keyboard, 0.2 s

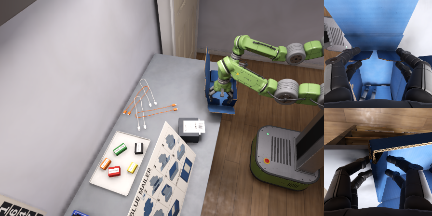R 341 999 1005, -25 96 -12, -23 -18 -96, 32, tips 19 -21 145, 18 26 145, -18 24 146, -18 -20 145. L 257 948 778, 2 100 1, -97 2 23, 79, tips 18 48 147, 18 -47 147, -18 -48 146, -18 53 147. Base. Camera 1036, -7 79 61, 100 9 0

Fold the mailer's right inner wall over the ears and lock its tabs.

R> x15 ring 0 1 1 L> d2 s1 ring 0 -1 0
